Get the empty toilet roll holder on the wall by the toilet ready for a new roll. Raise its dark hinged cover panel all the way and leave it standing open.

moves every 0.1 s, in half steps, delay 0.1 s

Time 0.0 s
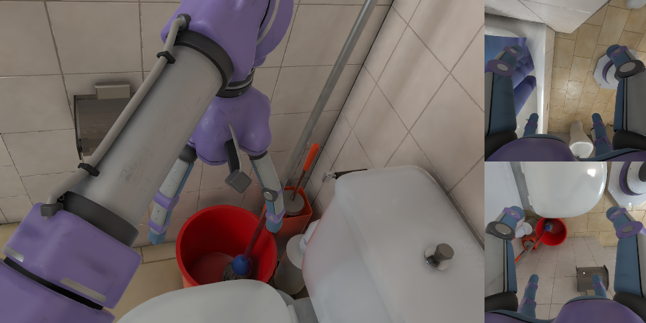C550 R506616336500600500417500556195t500390679i609500679m500609679r391500679 L359616395500600500593500462195t500610679i610500679m500390679r390500679

hold
R496506505506500502500
R492516514515500505500
R487524523526498510500
R483528528532498512500
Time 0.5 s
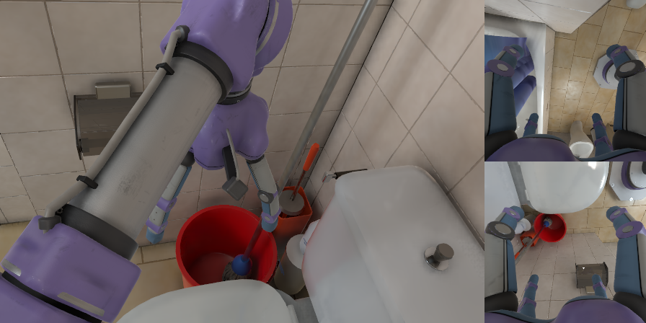C550 R505618339498600507417494555195t500390679i609500679m500609679r391500679 L359616395500600500593500462195t500610679i610500679m500390679r390500679

R482532530536498511500
R481532534536498511500
R482532532536498511500
R481532534538498512500
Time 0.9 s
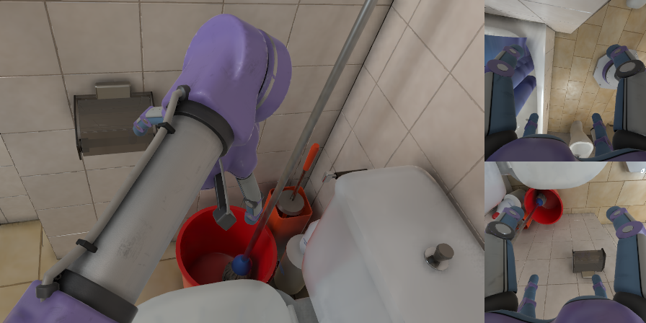C550 R501625346489594531417474550195t500390679i609500679m500609679r391500679 L359616395500600500593500462195t500610679i610500679m500390679r390500679

R480534532539500510500
R482534532539500510500
R480534532539502510500
R481534534539502510500
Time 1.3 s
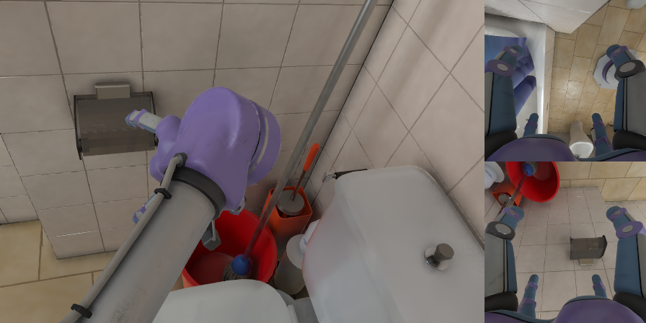C550 R496632354482582555419456539195t500390679i609500679m500609679r391500679 L359616395500600500593500462195t500610679i610500679m500390679r390500679

R479534533537502509500
R479534535538504507500
R477536535538506507500
R474538536538508505500
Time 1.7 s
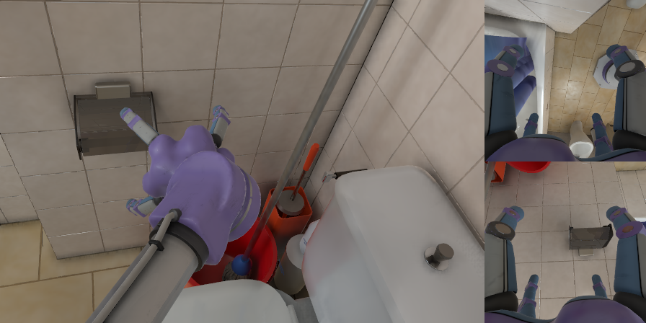C550 R492638363479563575423442527195t500390679i609500679m500609679r391500679 L360616395500600500593500462195t500610679i610500679m500390679r390500679

R474538536536510505500
R473536536534512504500
R474534536532514504500
R474536536529516502500
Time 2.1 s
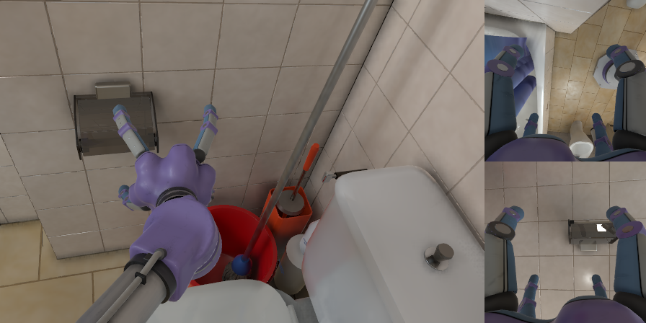C550 R487645371483541590426434516195t500390679i609500679m500609679r391500679 L360616395500600500593500462195t500610679i610500679m500390679r390500679

R476530532523516501500
R479524527516514501500
R487516517510510501500
hold
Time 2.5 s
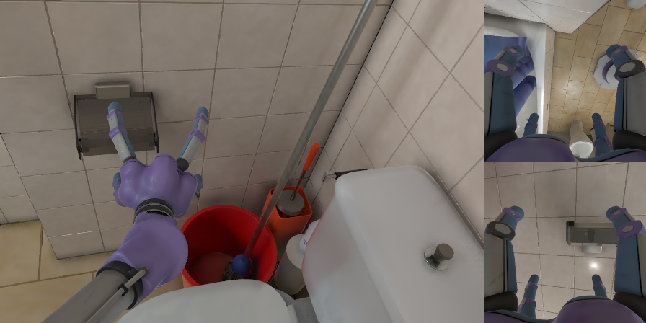C550 R483650378492526596428432513195t500390679i609500679m500609679r391500679 L360616395500600500593500462195t500610679i610500679m500390679r390500679

hold
hold
R499500502
R499500504
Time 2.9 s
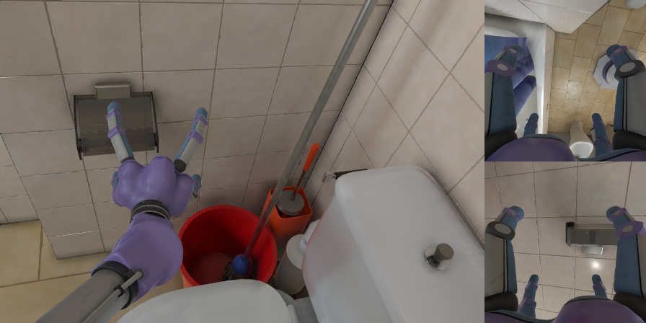C550 R482651378493526596428431513195t500390679i609500679m500609679r391500679 L360616395500600500593500462195t500610679i610500679m500390679r390500679

R496502520
R495504536
R495500543
R495496536
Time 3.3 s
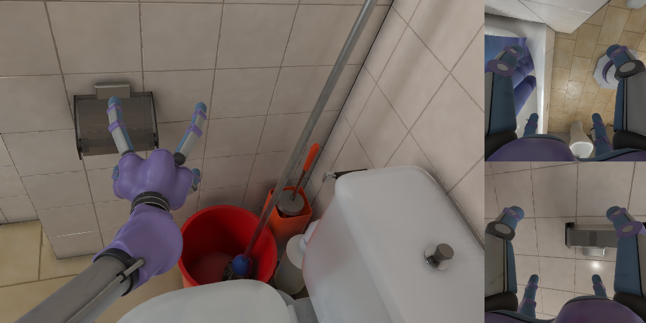C550 R481651383493525596428431513195t500390679i609500679m500609679r391500679 L359616395500600500593500462195t500610679i610500679m500390679r390500679

R496490528
R496484522
R498482512
R499480502501500498500
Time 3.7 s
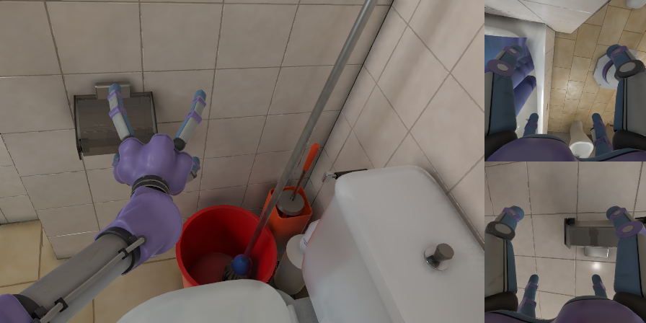C550 R481648389493526596428431513195t500390679i609500679m500609679r391500679 L360616395500600500593500462195t500610679i610500679m500390679r390500679

R501478490504500499500
R503470482506500500500
R504458478510500501500
R504446478512500502500
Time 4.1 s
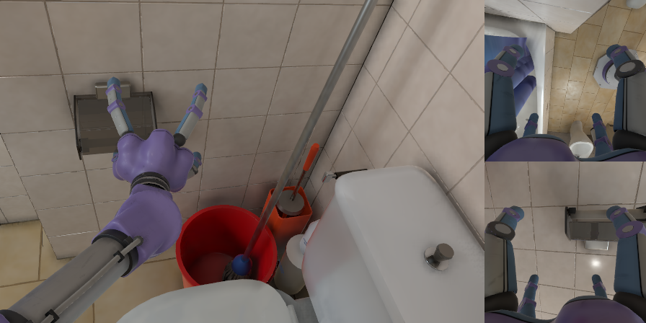C550 R481643386493523597428432511195t500390679i610500679m500609679r391500679 L360616395500600500593500462195t500610679i610500679m500390679r390500679

R503438482514500502500
R502434488514500502500
R499432496516500503500
R498434501516500501500
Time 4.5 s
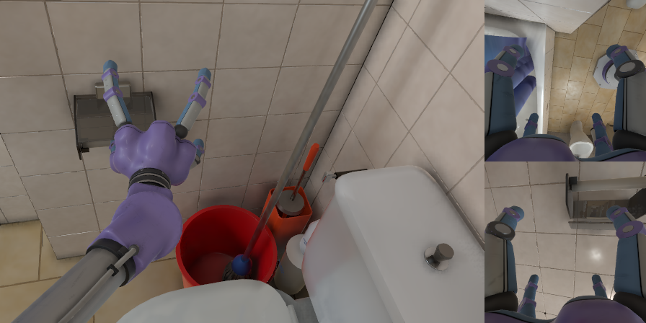C550 R482629383493514599429430505195t500390679i610500679m500609679r391500679 L359616395500600500593500462195t500610679i610500679m500390679r390500679

R497442510515500500500i499501500
R496450513512498502500
R493462515510498501500
R493474515508500500500
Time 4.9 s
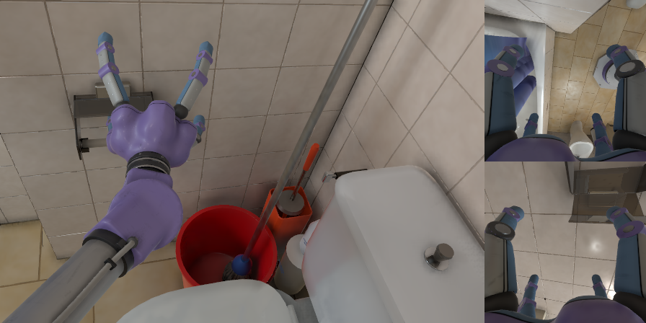C550 R481617385492504600429429498195t500390679i609500679m500609679r391500679 L360616395500600500593500462195t500610679i610500679m500390679r390500679

R496484513
R498488512i501500500
hold
R499496504i498501501
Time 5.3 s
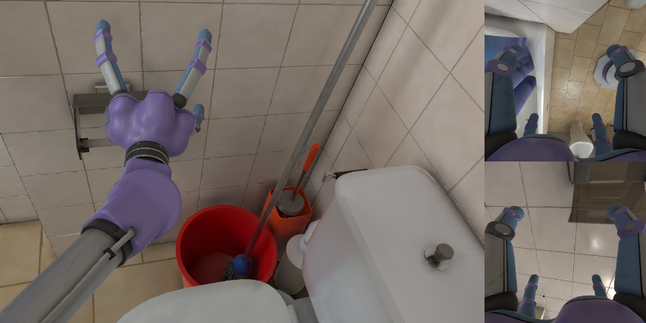C550 R480614387492502600429430496195t500390679i612498678m500609679r391500679 L360616395500600500593500462195t500610679i610500679m500390679r390500679

R499498502i496502502
hold
Ri495503502
R501506496
R502522488i494504502
R504532474i494503502
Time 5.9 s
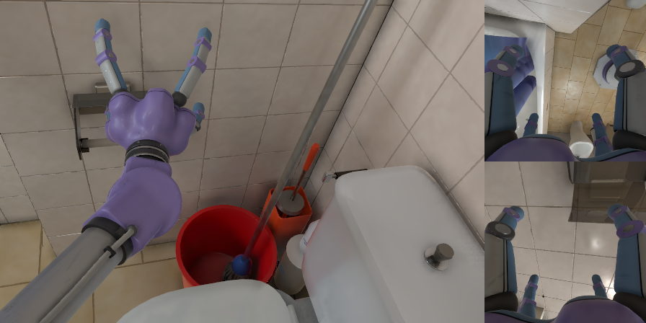C550 R480614387492502600429430496195t500390679i612499678m500609679r391500679 L359616395500600500593500462195t500610679i610500679m500390679r390500679

R506528458i498500501
R512518441i502499500
R512512424i503498499
R513508414i502499499
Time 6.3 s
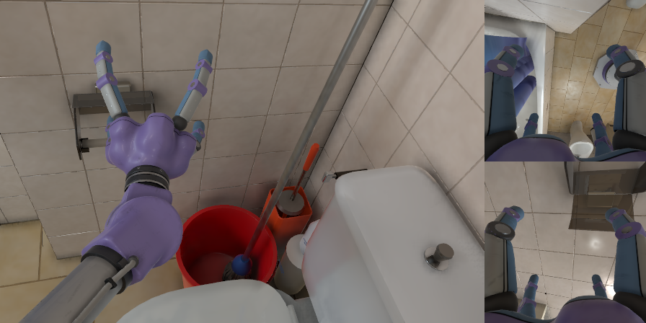C550 R482619379493502600429429496195t500390679i608501680m500609679r391500679 L360616395500600500593500462195t500610679i610500679m500390679r390500679

R513504410
R513500416
R511500430
R508500454
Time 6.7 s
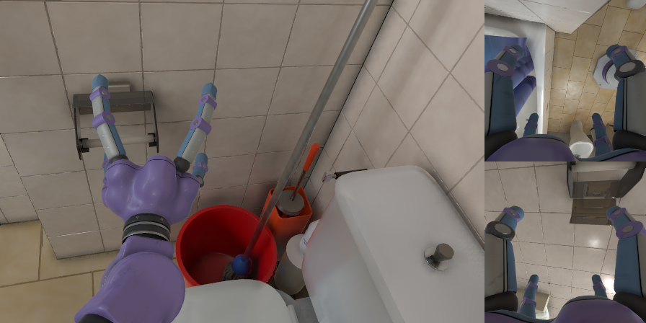C550 R484620360493502600429429497195t500390679i610500679m500609679r391500679 L359616395500600500593500462195t500610679i610500679m500390679r390500679

R504500480
hold
hold
hold
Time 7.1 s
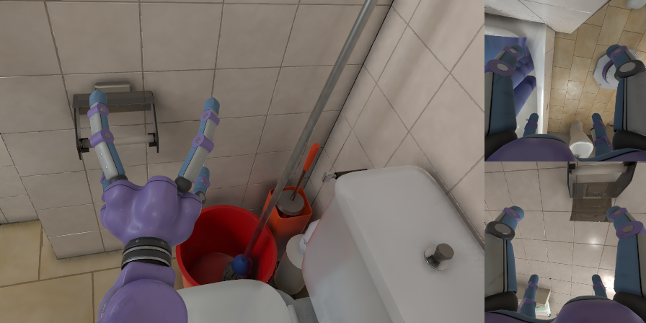C550 R485620354493502600429429496195t500390679i610500679m500609679r391500679 L359616395500600500593500462195t500610679i610500679m500390679r390500679

hold
hold
hold
hold
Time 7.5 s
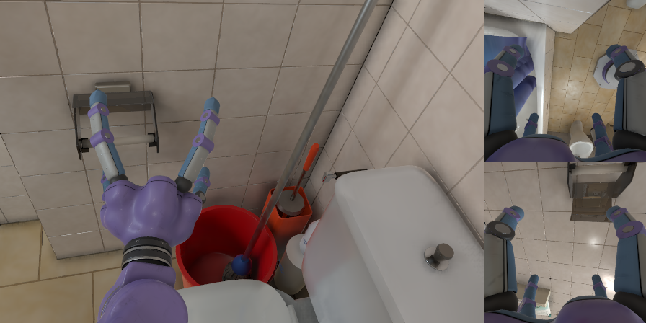C550 R485620355493502600429429496195t500390679i610500679m500609679r391500679 L360616395500600500593500462195t500610679i610500679m500390679r390500679

hold
hold
hold
hold
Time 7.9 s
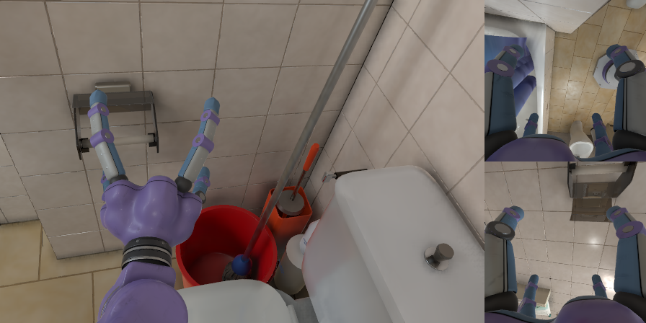C550 R485620355493502600429429496195t500390679i610500679m500609679r391500679 L360616395500600500593500462195t500610679i610500679m500390679r390500679

done
